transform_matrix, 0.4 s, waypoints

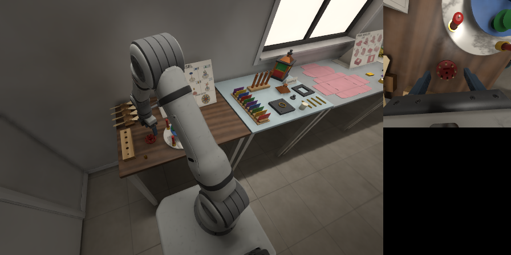R 558 157 80, 0 -1 -100, -91 -42 1, 74. Base. Camera -5 124 728, 59 -23 -78, -36 -93 0
matrix: 0.418 -0.908 -0.003 0.558 -0.908 -0.418 -0.009 0.157 0.007 0.006 -1.000 0.080; gripper: 0.074
base: 0.000 0.000 0.000

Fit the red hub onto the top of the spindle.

matrix: 0.419 -0.908 -0.002 0.552 -0.908 -0.419 -0.003 0.182 0.002 0.003 -1.000 0.046
